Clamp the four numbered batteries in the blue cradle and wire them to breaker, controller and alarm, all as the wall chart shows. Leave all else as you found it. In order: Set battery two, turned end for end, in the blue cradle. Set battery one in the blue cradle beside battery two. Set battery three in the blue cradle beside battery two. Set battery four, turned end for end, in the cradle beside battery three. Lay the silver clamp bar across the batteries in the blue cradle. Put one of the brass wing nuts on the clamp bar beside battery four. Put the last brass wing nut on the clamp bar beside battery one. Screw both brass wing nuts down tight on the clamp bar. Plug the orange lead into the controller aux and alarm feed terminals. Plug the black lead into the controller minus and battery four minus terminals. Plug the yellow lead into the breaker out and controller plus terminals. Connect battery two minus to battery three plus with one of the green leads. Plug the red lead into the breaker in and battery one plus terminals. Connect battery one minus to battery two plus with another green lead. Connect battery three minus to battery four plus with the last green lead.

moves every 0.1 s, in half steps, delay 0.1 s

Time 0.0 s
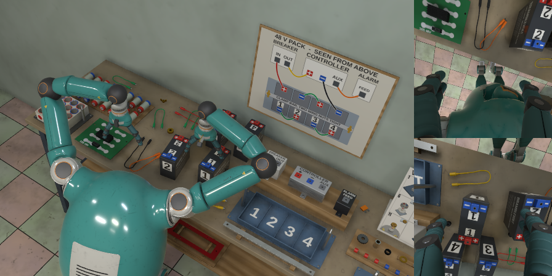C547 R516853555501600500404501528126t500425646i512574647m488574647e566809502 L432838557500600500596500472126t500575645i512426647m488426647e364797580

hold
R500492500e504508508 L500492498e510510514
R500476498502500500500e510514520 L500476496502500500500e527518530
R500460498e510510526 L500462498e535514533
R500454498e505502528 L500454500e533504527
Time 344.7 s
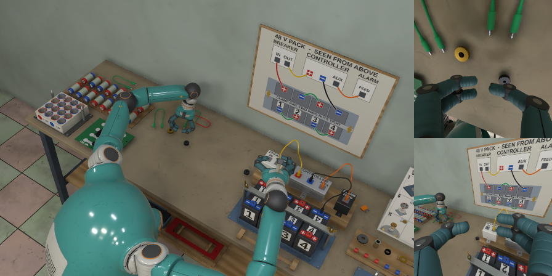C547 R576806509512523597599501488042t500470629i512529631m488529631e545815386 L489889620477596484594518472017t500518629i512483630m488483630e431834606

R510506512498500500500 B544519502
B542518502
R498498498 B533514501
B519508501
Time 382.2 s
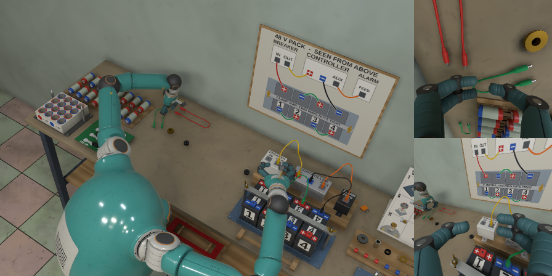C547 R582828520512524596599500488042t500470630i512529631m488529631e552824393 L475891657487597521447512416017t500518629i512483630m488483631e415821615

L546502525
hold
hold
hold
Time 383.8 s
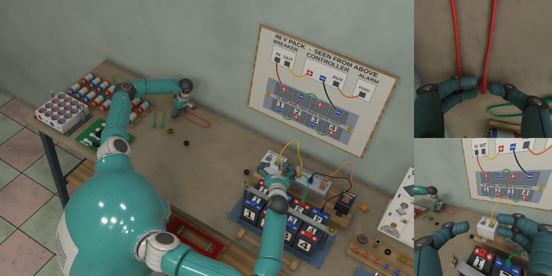C547 R582828519512524596599500488042t500470630i512529631m488529631e552825393 L486902662487597522449512415017t500518629i512483630m488483631e428831617

L500508500
hold
Lt500501501
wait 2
Lt500495501i500505500m500505500
hold
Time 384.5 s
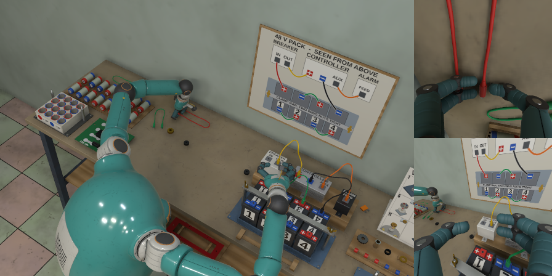C547 R582828519512524596599500488042t500470630i512529631m488529631e552825393 L486903662487597522449512415017t500518629i512483630m488483631e428831617

Li500505500m500505500
Lt500497500i500505500m500505500
Lt500497500i500505500m500505500
Lt500502500i500505500m500500499
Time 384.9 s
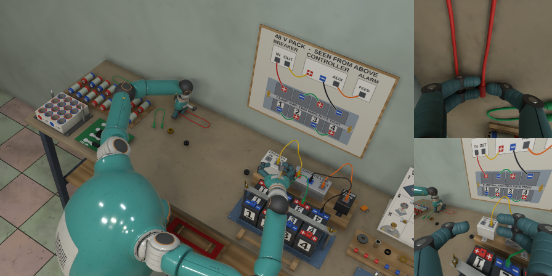C547 R582828519512524596599500488042t500470630i512529631m488529631e552825393 L486903662487597521449512415007t500513629i512488630m488488631e428831617

Lt500498498i500502499m500504498
Lt500497498i500502499
Lt500495498i500502499
Lm500504498
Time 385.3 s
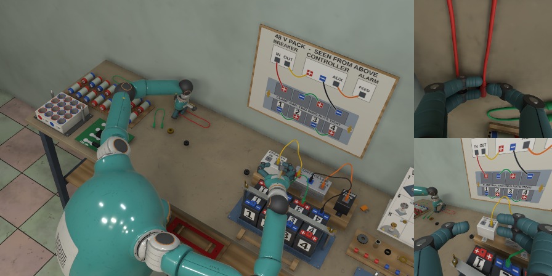C547 R582828519512524596599500488042t500470630i512529631m488529631e552825393 L486903662487597522449512415005t500513629i512491630m488490630e428831617

Lt500495498i500503499m500505498
Lt500495497i500504498
L500504500t500494497m500506497
hold
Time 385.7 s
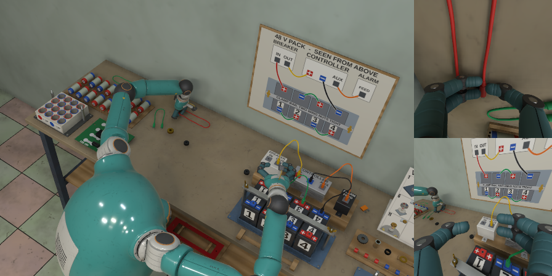C547 R582828519512524596599500488042t500470630i512529631m488529631e552825393 L486903662487597522449512415005t500512629i512491630m488489631e428831617

hold
Lt500493496i500505498m500507497
hold
Lt500492495i500506497m500508496
hold
L500496500
R500502502 L500486500t500490494i500507496m500509495
R498502504 L500472502m500510495
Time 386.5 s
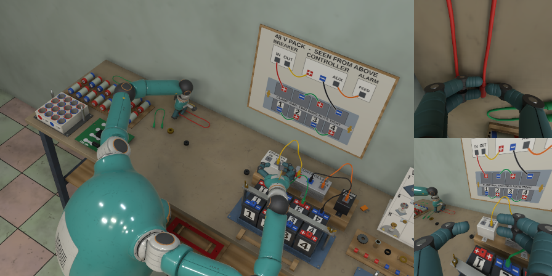C547 R582828519512524596599500488042t500470630i512529631m488529631e552825393 L486903662487597521449512415005t500512629i512491630m488490631e428831617

R498502504 L500464500t500489494i500508496
R498502504 L502452496t500489493m500511494e498474498
L506438494t500488493i500509496
R498504502 L510418486496500490500t500488492i500509495m500512494
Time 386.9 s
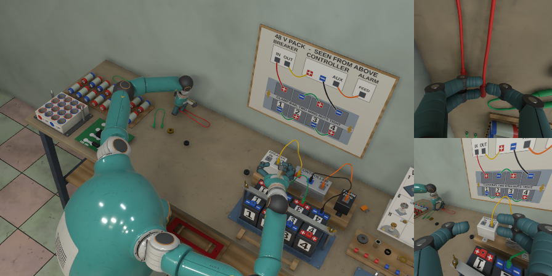C547 R581829520512524596599500488042t500470630i512529631m488529631e552825394 L486895662487597522449512415004t500512629i512492630m488490631e427828616

R498504504 L514400476484500474500
R498502504 L517386470475502466500t500486491i500510494m500513493
R498502504 L521380466475502464500
L523380464477502466500t500485490i500511493m500514492
